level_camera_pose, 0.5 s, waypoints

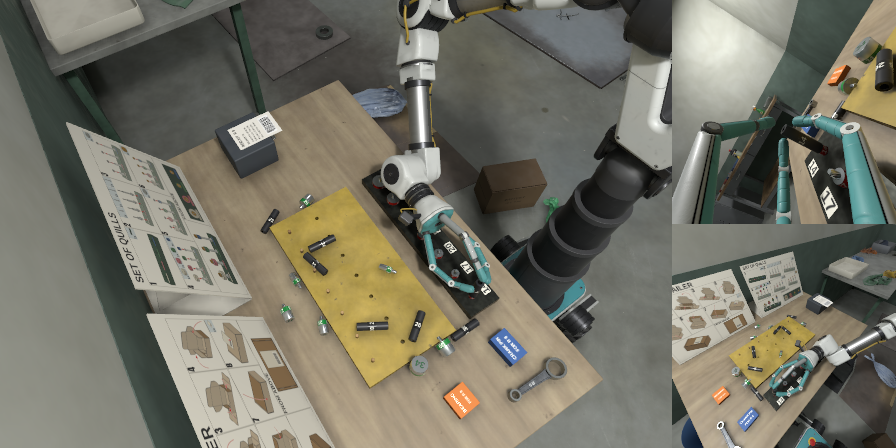R 247 853 352, 45 2 -89, -2 100 1, 29, tips 0 -21 199, 19 10 200, -18 10 200. Base. Camera 946, -3 87 50, 100 4 0
R562713338545502411498600501029t500500500i500500500m500500500 B500500500

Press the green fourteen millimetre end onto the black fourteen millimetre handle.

R556691341544523413489597521022t500502500i498499500m502499500
